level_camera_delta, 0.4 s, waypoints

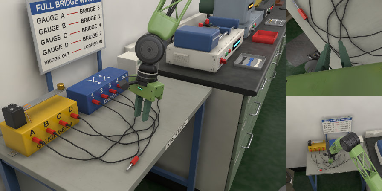R -9 471 726, -14 99 -10, -71 -3 70, 25. Base. Camera 542, 0 47 88, 100 0 0

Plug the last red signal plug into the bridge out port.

R489520385497463498500 B500500500
